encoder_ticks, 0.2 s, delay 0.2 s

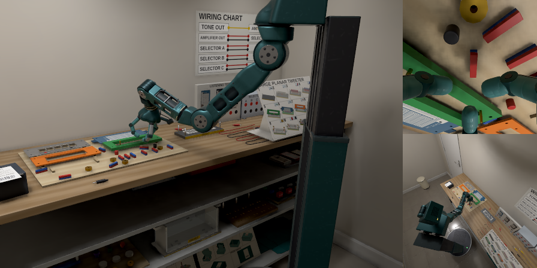R joints 13 37 82 -34 -106 -87, 598 -159 52, 33 4 -94, 37 92 17, 34, tips 0 -30 137, 20 12 137, -20 11 137. Torso joints 665. Base. Camera 137 1162 503, 14 -95 -29, -99 -16 2
2191,2469,2977,1659,840,1059,34,0,-30,137,20,12,137,-20,11,137,665,0,0,2048

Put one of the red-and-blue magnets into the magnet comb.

2187,2466,2974,1659,846,1070,22,0,-22,136,15,9,136,-14,8,135,665,0,0,2048
